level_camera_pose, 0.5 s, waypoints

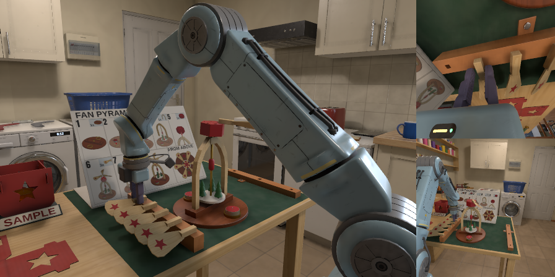R -181 300 686, 3 100 2, 66 -1 -75, 20. Camera 1208, 0 19 98, 100 -1 0
R455575422503600502566499425020

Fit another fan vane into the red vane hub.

R455575422503600502566499425007
